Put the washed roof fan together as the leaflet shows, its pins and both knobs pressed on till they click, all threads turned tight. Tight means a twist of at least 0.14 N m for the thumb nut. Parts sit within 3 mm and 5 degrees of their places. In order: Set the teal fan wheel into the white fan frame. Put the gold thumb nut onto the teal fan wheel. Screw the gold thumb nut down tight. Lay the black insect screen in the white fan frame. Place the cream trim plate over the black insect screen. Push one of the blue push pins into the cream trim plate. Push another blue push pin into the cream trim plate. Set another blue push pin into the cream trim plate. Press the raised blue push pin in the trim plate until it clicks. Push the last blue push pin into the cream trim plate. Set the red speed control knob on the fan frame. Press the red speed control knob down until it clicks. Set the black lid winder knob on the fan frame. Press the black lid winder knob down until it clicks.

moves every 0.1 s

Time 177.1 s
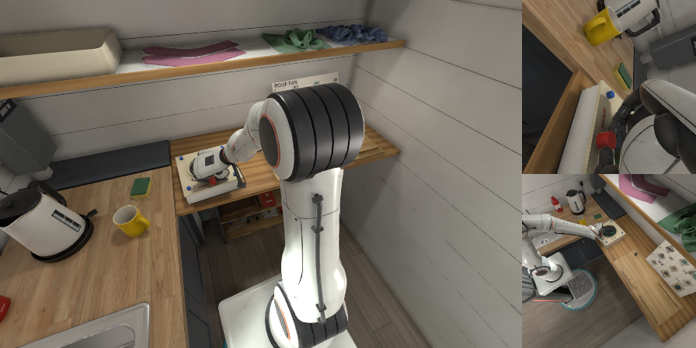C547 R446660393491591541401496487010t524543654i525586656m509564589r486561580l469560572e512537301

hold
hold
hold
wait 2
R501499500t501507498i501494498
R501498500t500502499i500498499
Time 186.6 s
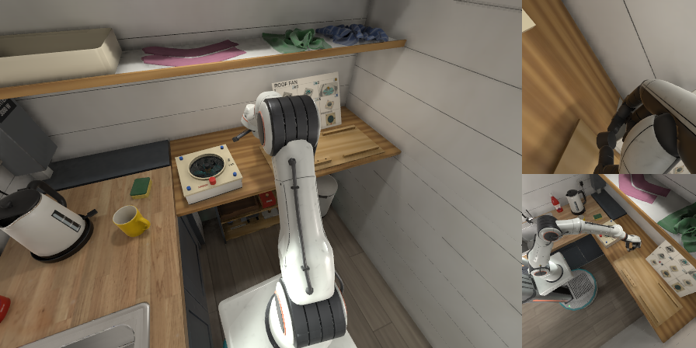C547 R501659459541589519469495595009t525544654i525587656m509561594r486558584l470558576e510552328

R454475460499491500500m500501496r499501496l500501497
R453479460499490500500
R452484459499490500500
R452488458499491500500m500502498r500502499l500501499
R453496459498493500500
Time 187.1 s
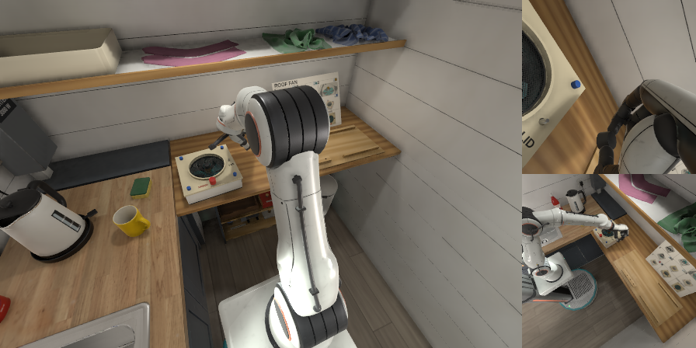C547 R475648438538589526452494588010t525544654i525587656m509563590r486559580l469559573e507541310

R458503464498494500500
R469512473498495501500r500502499
R485515485
R495513493499499501500
hold
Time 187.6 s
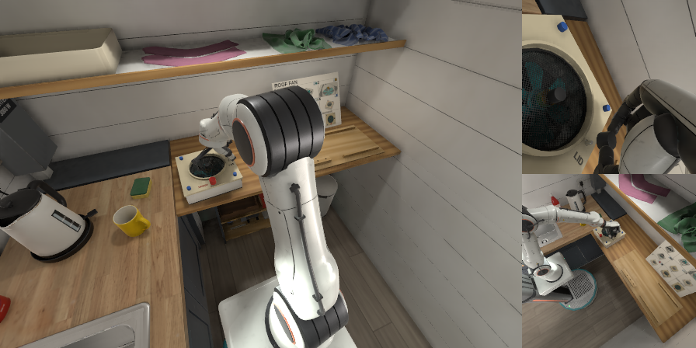C547 R462653426536589528446496584010t525544654i525587656m509564589r486561579l469560572e504540306

hold
hold
hold
R501501499
R502504498499500501500
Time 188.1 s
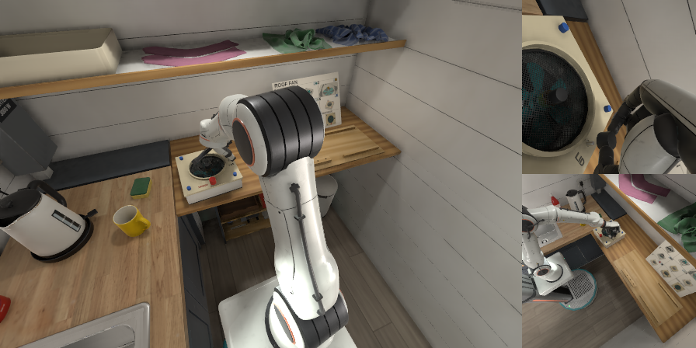C547 R461653426535589527446495584010t525544654i525587656m509564589r486561579l469560572e504541306

R502505498
R502504499499500501500
R502504498
R502505498500500501500
R501505499500500501500
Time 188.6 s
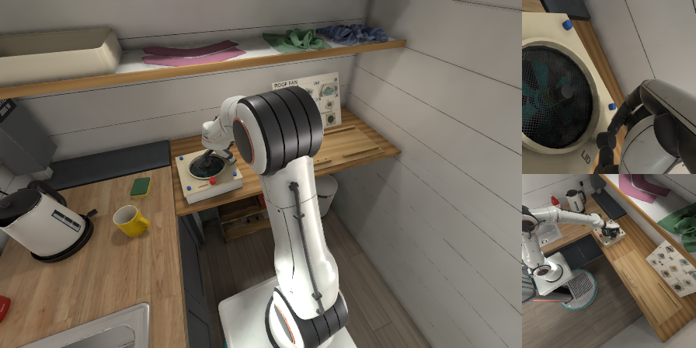C547 R462656425534590526446496584010t525544654i525587656m509564589r486561579l469560572e504541307

R501505499
R501505499
R501505499
R501498499
hold
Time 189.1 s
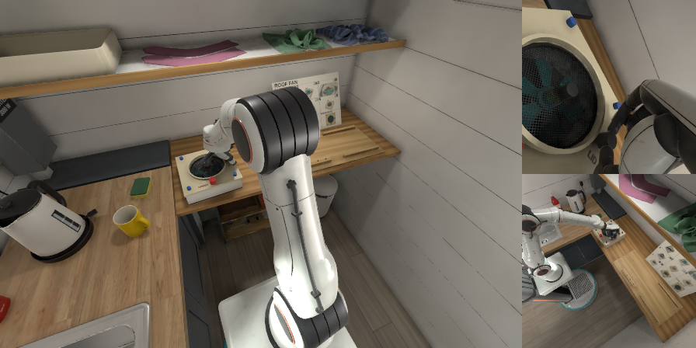C547 R462659425534591526446496584010t525544654i525587656m509564589r486561579l469560572e503542308

hold
hold
hold
hold
R501497499
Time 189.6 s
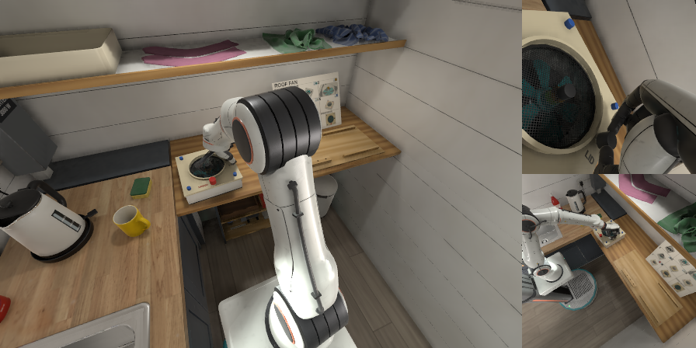C547 R462658425534591526446496584010t525544654i525587656m509564589r486561579l469560572e503541308

R501496499
R501496499
hold
hold
hold
R501499500501500500500
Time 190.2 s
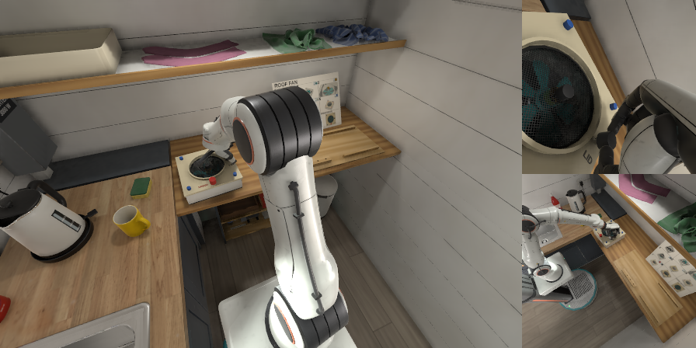C547 R462657425534591526446496584010t525544654i525587656m509564589r486561579l469560572e504541308

R502499502503500501500
R502501502503500501500
R501503501
R500505499
R501499499
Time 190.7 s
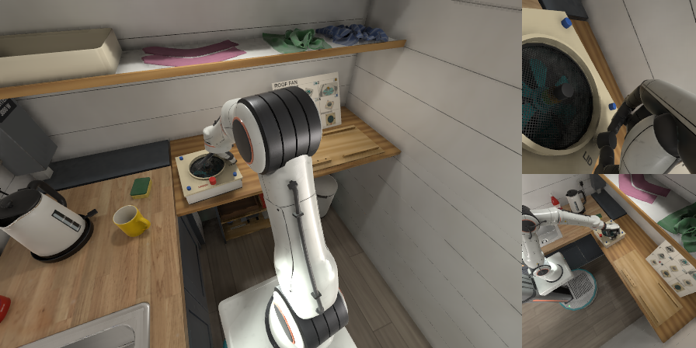C547 R462658427533590529446493584010t524544653i525587656m509564589r486561579l469560572e503541308

hold
hold
hold
hold
hold
hold
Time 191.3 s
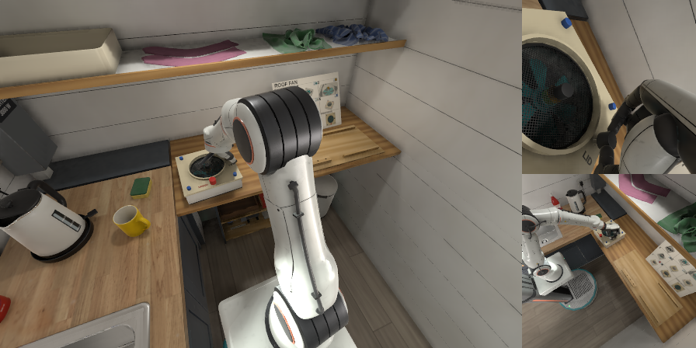C547 R462657427533590529446493584010t524544654i525587656m509564589r486561579l469560572e504541308

R501497499
R501495499
hold
hold
hold
R500499499
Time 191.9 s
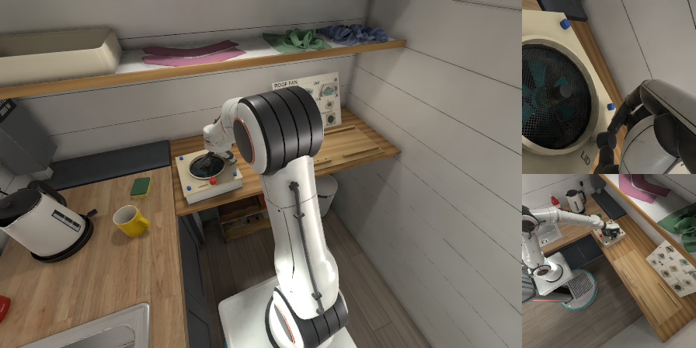C547 R462656427533590529446493584010t524544654i525587656m509564589r486561579l469560572e504541307

R500499498501500499500
R500500497502500498500
R500502497
R500504498
R501505499
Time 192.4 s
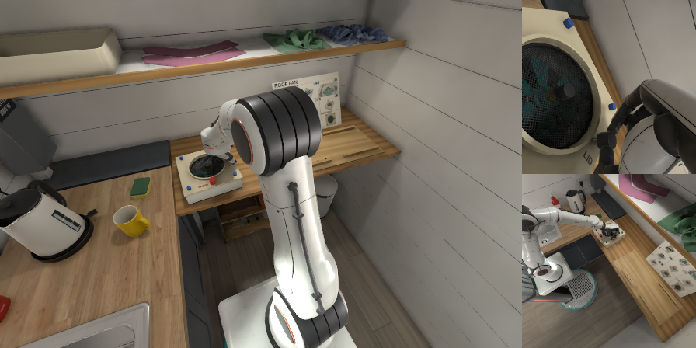C547 R462657426535589530446492584010t525544654i525587656m509564589r486561579l469560572e503541308

R501505499
R501504499
R501504499
R501504500
R501504500
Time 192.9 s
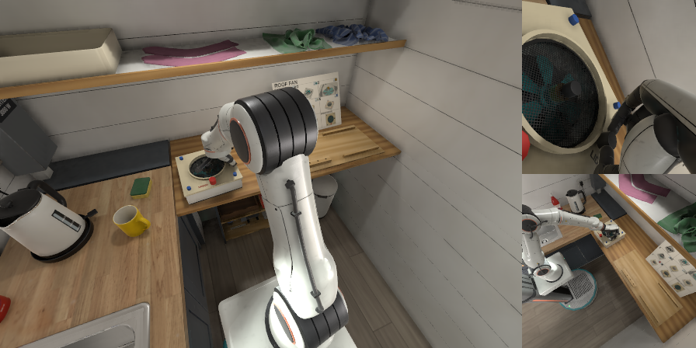C547 R462660426535589530446492584010t524544653i525587656m509564589r486561579l469560572e502542309

R501499499
hold
hold
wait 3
Rt501506498
R501498499t500503499i500497499
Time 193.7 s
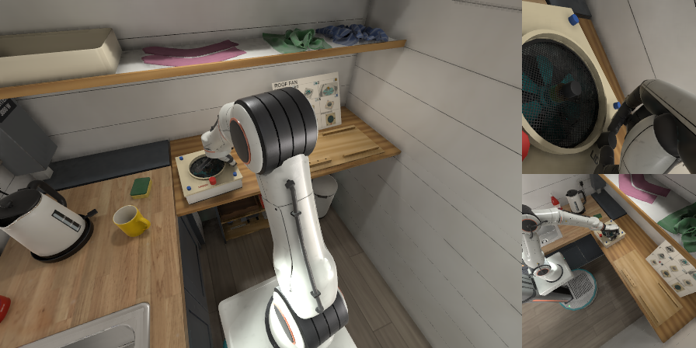C547 R462660426535589530446492584010t524544654i525587656m509564589r486561579l469560572e502542309

Rt500499500i500501500
R501497500t500499500
Rt500498500i500502500
R501496499t500498500i500502500
R501493499t499495500i499505499m500500501r500500501l500500501
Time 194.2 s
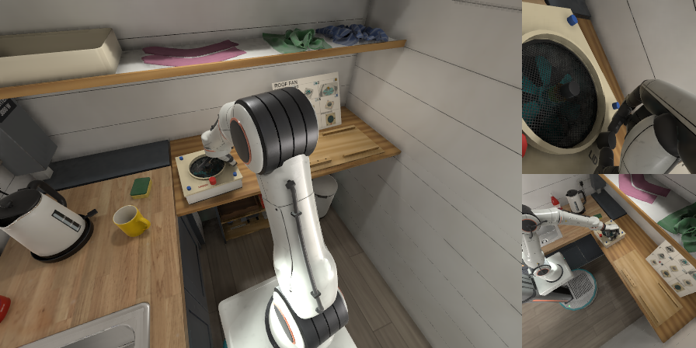C547 R462659426535589530446492584014t524542654i525590656m509564589r486561579l469560572e503542308

R500488499i499505500m500499507r500499502l500500504
R501486498t500498500m500499508r500497509l501497507
R503488496499501499500m500500508r500498505l501496508
R505492493497502498500t501501501m500500508r500498509l501497506
R505496490496502498500t500500501m500499507r500499507l500500502
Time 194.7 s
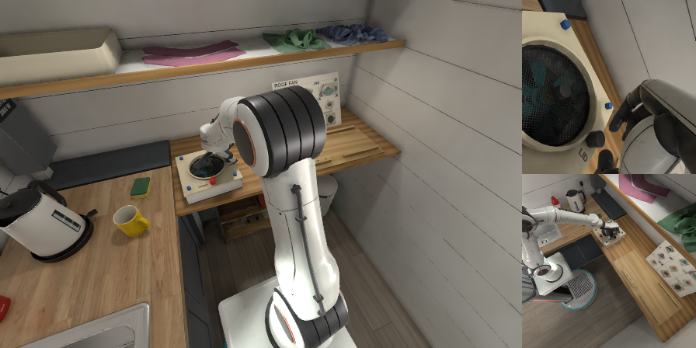C547 R463654424536589528447494585019t524538654i524594656m509563599r486558587l469556581e504540305

R506500489496502498500m500498506l501500503
R505502491497502498500m500499504
R503501495r500500501
Rl500500502
hold
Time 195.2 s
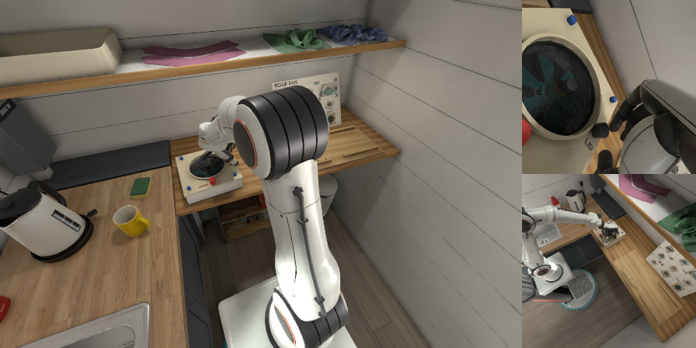C547 R465654421539589524449499586019t524538655i524595656m509562605r486558593l469556585e504539304

hold
R501501500
R502503500
R502504499
R501504499
R501506499
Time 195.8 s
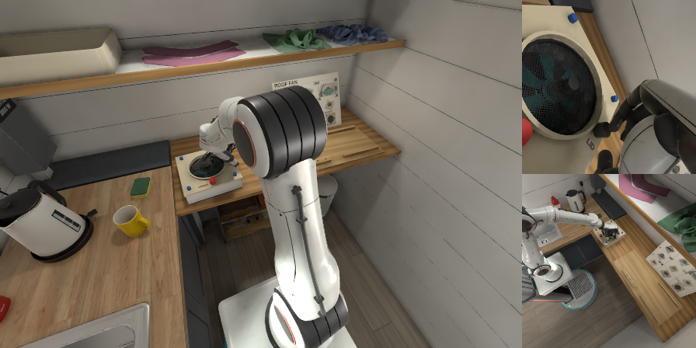C547 R465656421539589524449499586019t524538655i524595656m509562605r486558593l469556585e504540305

R501511499
R501515498i500501501
R501520497
R501524496498500499500i499503504
R500527495
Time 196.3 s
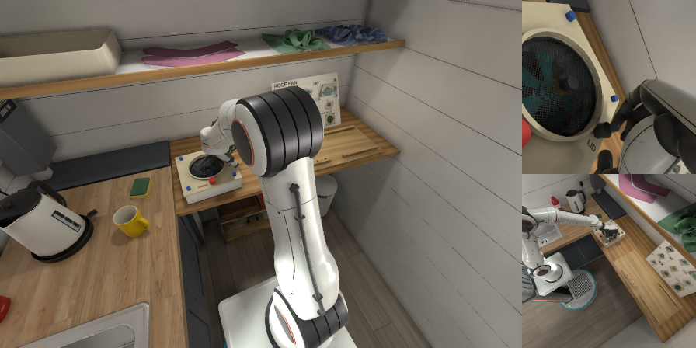C547 R464658423537589525450496586018t524538655i525592651m509562605r486558593l469556585e503541307

R500527494i498505508
R500525493i498506509
R500516493i498507511
R500506494i497508511
R500498495i498508510
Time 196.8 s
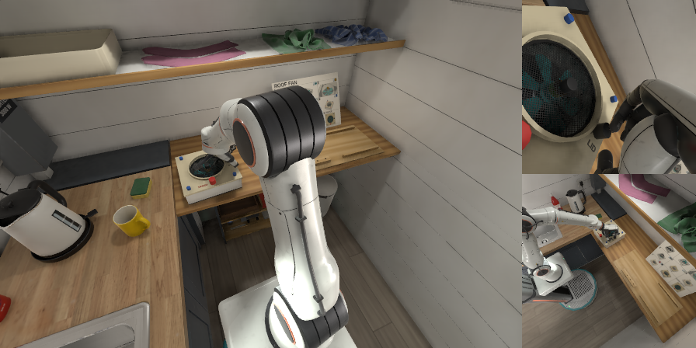C547 R464656422536590525450496587018t524538655i524593656m509562605r486558593l469556585e504540306

R501493497i498508507
R501494500
Ri499503501
Ri501496496
Ri501494494
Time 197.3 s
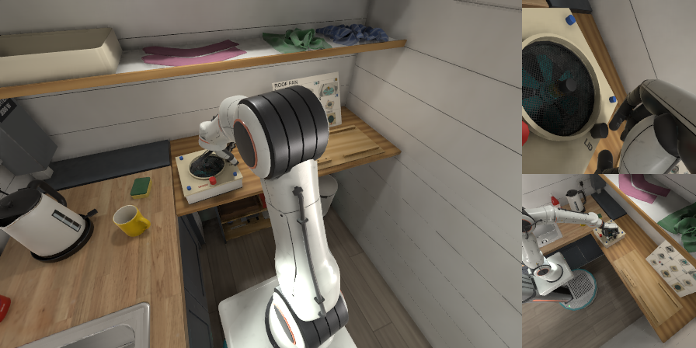C547 R465654421539589523449500586022t524538655i523600662m509562605r486558593l469556585e504539304

Ri501495495
hold
R502499499
hold
hold
hold
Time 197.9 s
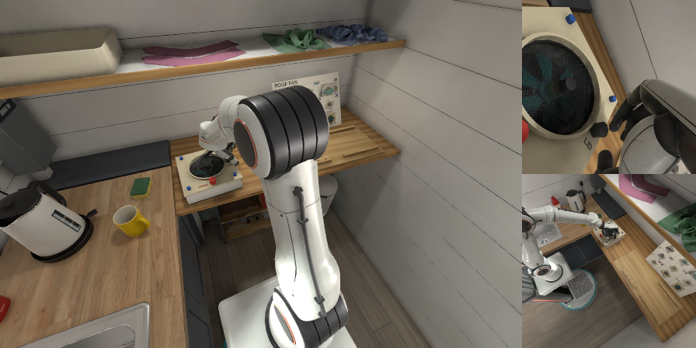C547 R465654421539589523449500586019t524538655i524595657m509562605r486558593l469556585e504539304

R502488499499500499500t499494500i499506500
R504478498497499499500t497489509i497511509
R510474497494498499500t496486517i497516520
R516477496491496498500t499489518
R518479496489495498500i500505509
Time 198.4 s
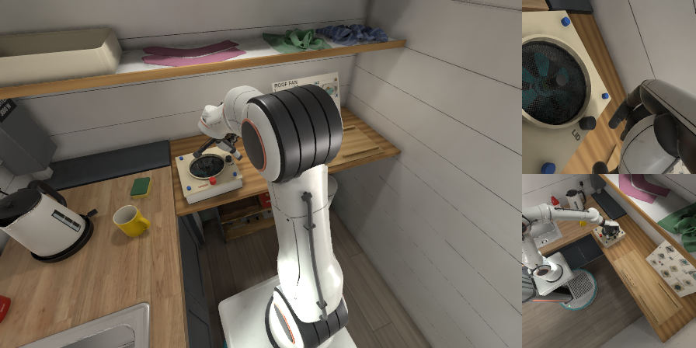C547 R469645420541590517446508584042t520524671i521612675m509562605r486558593l469556585e508538301

R521480494489493500500t501496505
R525482492491491503500t500497502
R530483491492489505500t500500501
R531486491494488505500t500502499
R530492491499489506500t500501500
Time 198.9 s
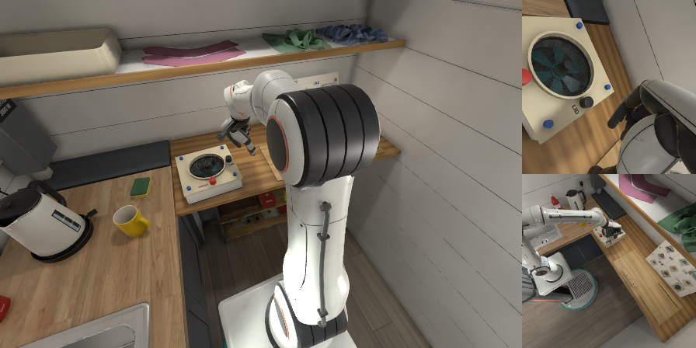C547 R480637416536593511433517572045t521521676i521612677m509562606r486558593l469556585e515535296

R530496490503490507500t500499500
R531499489505490507500
R527505491507492505500
R521513493509495503500
R517518493509496502500
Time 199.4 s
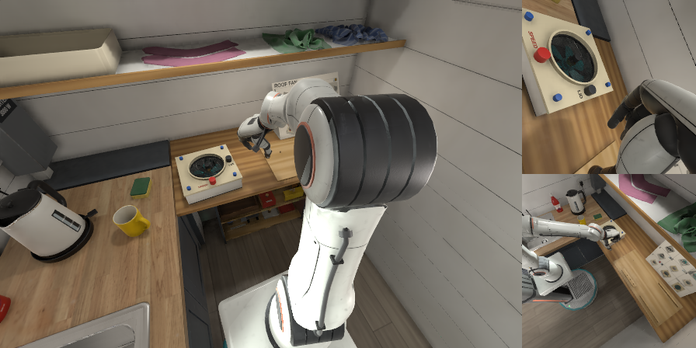C547 R495638412522594526419502559045t521521676i521612677m509562606r486558593l469556585e521533287

R513519494508497501500
R508519496506498501500
R503514498504499500500
hold
hold
